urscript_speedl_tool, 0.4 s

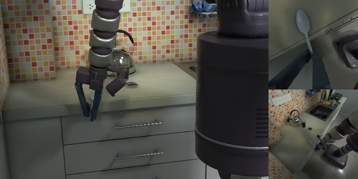R -172 523 1422, -20 96 19, 97 21 -9, 5. Camera 1340, -1 29 96, 100 3 0

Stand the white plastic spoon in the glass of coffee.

speedl(in_tool([0.021, -0.014, -0.069, 0.03, -0.02, 0.04]), a=5)
rq_move(255)
